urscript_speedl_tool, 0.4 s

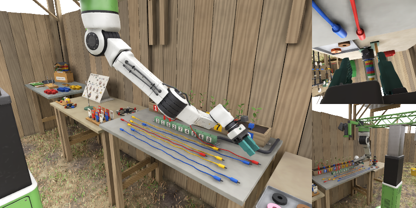R 440 473 759, 56 62 -56, 71 -1 70, 44. Base. Camera 538, 0 30 95, 100 2 0

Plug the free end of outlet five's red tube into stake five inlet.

speedl(in_tool([0.045, 0.004, 0.058, 0.00, 0.01, -0.03]), a=5)
rq_move(199)
set_base([0.000, 0.000, 0.000])
